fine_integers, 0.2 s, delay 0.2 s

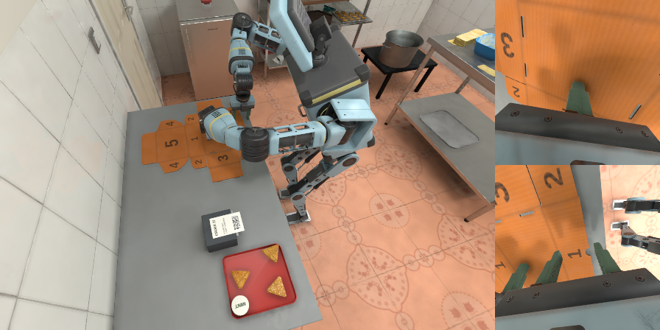R 400 -73 60, 9 0 -100, -99 -13 -9, 60. L 560 -7 16, 6 -34 -94, -11 93 -34, 0. Base. Camera 476 850 911, -7 -59 -81, -99 12 -1
39975,-7263,5988,-23173,20296,-1050,5973,56017,-726,1563,-1788,30467,-5379,0,0,0,0

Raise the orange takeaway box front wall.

40199,-7289,5035,-23173,20297,-1040,5973,55707,-808,679,-1760,30611,-5317,17,15,-1,0
